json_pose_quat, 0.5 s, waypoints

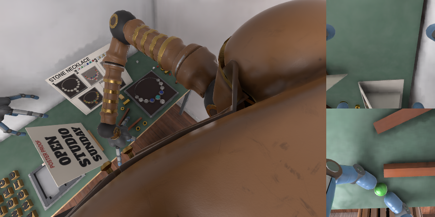R 338 83 -1, 0 1 -100, -66 -75 -1, 25, tips 0 -22 162, 146 0 158, 0 22 162, -146 0 158. L 737 418 167, 2 -20 -98, 68 72 -13, 190, tips 0 105 179, 105 0 179, 0 -105 179, -105 0 179. Base. Camera 83 -32 815, 31 -25 -92, -61 -79 0
{"right": {"position": [0.338, 0.083, -0.001], "rotation": [0.004, -0.937, 0.350, 0.001], "gripper": 0.025, "thumb": [0.000, -0.022, 0.162], "index": [0.146, 0.000, 0.158], "middle": [0.000, 0.022, 0.162], "ring": [-0.146, 0.000, 0.158]}, "left": {"position": [0.737, 0.418, 0.167], "rotation": [0.048, 0.364, 0.926, -0.092], "gripper": 0.190, "thumb": [0.000, 0.105, 0.179], "index": [0.105, 0.000, 0.179], "middle": [0.000, -0.105, 0.179], "ring": [-0.105, 0.000, 0.179]}, "base": [0.000, 0.000, 0.000]}

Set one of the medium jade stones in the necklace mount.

{"right": {"position": [0.338, 0.083, -0.003], "gripper": 0.015, "thumb": [0.000, -0.017, 0.161], "index": [0.142, 0.000, 0.161], "middle": [0.000, 0.017, 0.160], "ring": [-0.143, 0.000, 0.160]}, "left": {"rotation": [0.047, 0.364, 0.926, -0.091]}}
